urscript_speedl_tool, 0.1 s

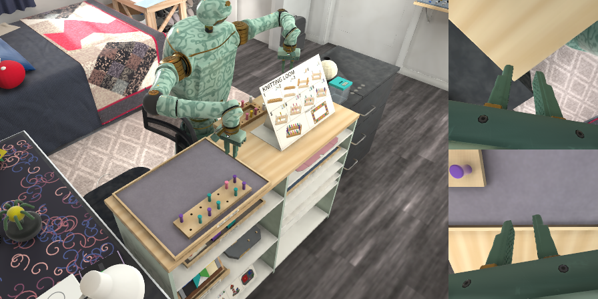R 11 961 1045, 0 100 1, -84 0 54, 26. L 319 949 1680, 0 100 1, -99 0 16, 28. Base. Camera 1050, -1 67 74, 100 2 0

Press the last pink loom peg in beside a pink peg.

speedl(in_tool([0.215, -0.101, 0.000, 0.00, 0.00, 0.00]), a=5) # right
rq_move(188) # right
speedl(in_tool([0.000, 0.000, 0.000, 0.00, 0.00, 0.00]), a=5) # left
rq_move(191) # left
set_base([0.000, 0.000, 0.00])
